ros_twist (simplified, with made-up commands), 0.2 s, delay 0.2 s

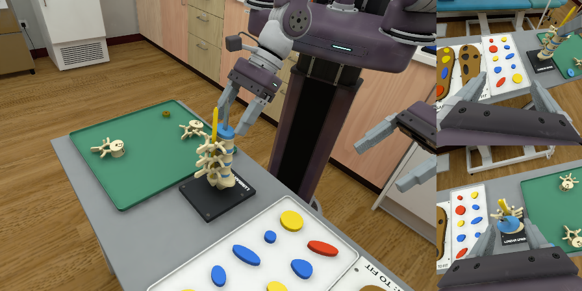R 456 -44 210, 53 -17 -83, -30 -95 0, 61. L 402 243 216, 60 -46 -66, -64 -77 -5, 94. Base. Camera 875 191 532, -66 -41 -63, -57 82 6

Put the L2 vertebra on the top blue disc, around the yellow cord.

right_twist: {linear: {x: -0.143, y: -0.215, z: -0.081}, angular: {x: -0.03, y: -0.04, z: -1.13}}
right_gripper: {position: 0.061}
left_twist: {linear: {x: -0.003, y: 0.001, z: 0.001}, angular: {x: 0.00, y: 0.00, z: 0.00}}
left_gripper: {position: 0.094}
cmd_vel: {linear: {x: 0.000, y: 0.000}, angular: {z: 0.00}}
